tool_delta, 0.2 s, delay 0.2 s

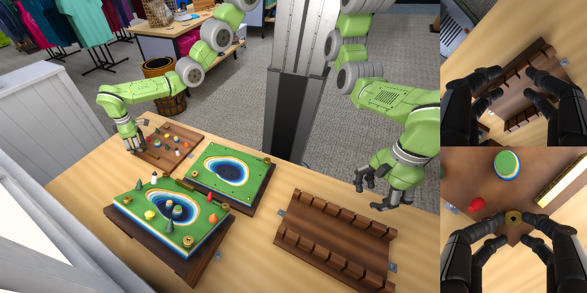R -419 587 607, 0 100 0, 20 0 -98, 23, tips 18 -19 147, 18 19 147, -18 18 146, -18 -17 146. L 352 490 270, 0 100 0, 27 1 -96, 31, tips 18 24 146, 18 -24 147, -18 -23 147, -18 24 147. Base. Camera 622, -7 71 70, 100 10 0

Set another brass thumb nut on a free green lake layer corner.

R504505457500500499498t500501500i500499500m500501500r500499500 L500500500500500500501t500500500i500500500m500500500r500500500 B500500500
